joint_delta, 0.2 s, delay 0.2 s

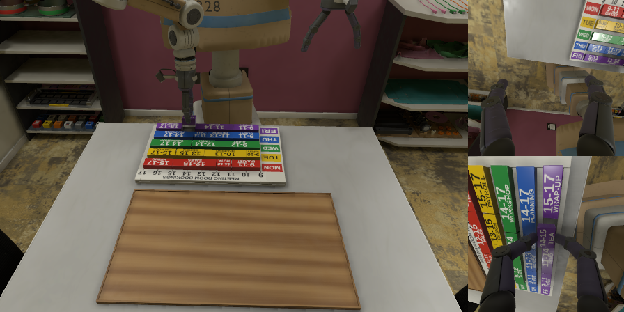R joints 101 9 -117 131 -70 -16 39, 281 -152 69, 16 -2 -99, -97 18 -16, 24, tips 0 -21 146, 0 20 146. L joints 140 32 -115 117 -75 37 -99, 339 242 291, 0 0 -100, 0 -100 0, 126, tips 0 75 146, 0 -74 147. Torso joints 462. Base. Camera 1218 -166 661, -77 13 -63, 16 99 0

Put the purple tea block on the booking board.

R476500484493503473498485t500517494i500476489
